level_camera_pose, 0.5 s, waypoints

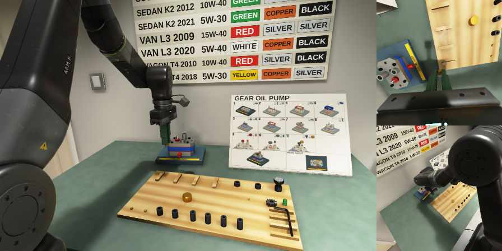R -94 269 739, 0 100 -1, -39 -1 -92, 10. Base. Camera 410, -1 28 96, 100 5 0
R476567435500600499461499408010 B500500500

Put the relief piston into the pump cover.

R490561473500600500481500402000
